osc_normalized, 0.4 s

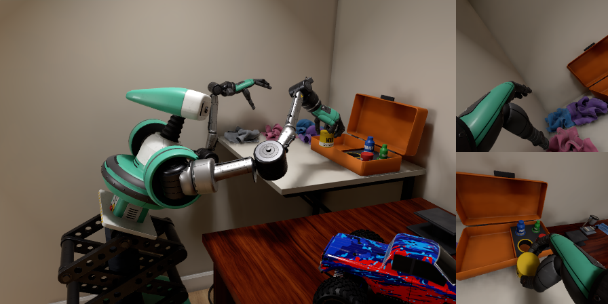R 743 -124 130, 26 35 -90, 79 -61 0, 46, tips 15 14 124, 24 75 125, 6 75 125, -10 43 55, -22 42 50. L 648 276 204, 76 -1 -65, -65 1 -76, 96, tips 15 12 123, 21 -106 124, 4 -106 125, -13 -107 122, -28 -104 102. Base. Camera -102 -1298 498, 33 89 -31, 94 -35 1

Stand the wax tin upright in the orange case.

[0.357, -0.124, -0.010, 0.012, -0.002, -0.051, 0.34, 0.000, 0.000, 0.000, 0.000, 0.000, 0.000, 0.000, 0.000, 0.000, 0.000, 0.000, 0.000, 0.000, 0.000, 0.000, 0.000, 0.000, 0.000, 0.000, 0.000, 0.000, -1.00, 0.000, 0.000, 0.000, 0.000, 0.000, 0.000, 0.000, 0.000, 0.000, 0.000, 0.000, 0.000, 0.000, 0.000, 0.000, 0.000, 0.000, 0.000]
